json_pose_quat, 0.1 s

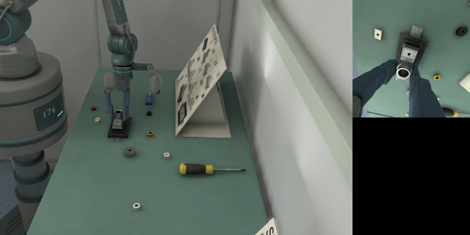R 411 79 877, 11 -24 -97, 91 42 0, 32. Camera 1051 -894 1601, -35 77 -53, 90 43 3
{"arm": {"position": [0.411, 0.079, 0.877], "rotation": [0.110, 0.535, 0.835, -0.071], "gripper": 0.032}}

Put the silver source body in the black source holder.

{"arm": {"position": [0.410, 0.081, 0.870], "rotation": [0.090, 0.535, 0.835, -0.087], "gripper": 0.020}}
